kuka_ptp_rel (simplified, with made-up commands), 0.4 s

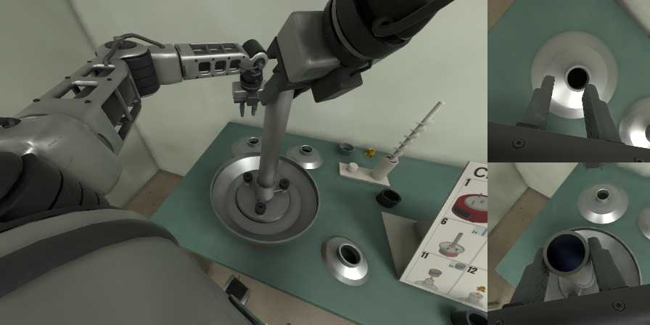R joints 98 6 -65 108 -105 79 44, 356 150 386, 35 62 -71, 87 -50 -1, 42. L joints 98 47 -100 74 -103 81 73, 585 363 190, 25 24 -94, 70 -71 1, 32. Torso joints 338. Base. Head 35 45. Camera 107 47 494, 58 41 -71, 57 -82 0

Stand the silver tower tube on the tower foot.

R: PTP_REL {A1 -3.52, A2 1.13, A3 -3.28, A4 3.24, A5 -4.16, A6 -2.19, A7 1.52}
R: GRIP(1.2)
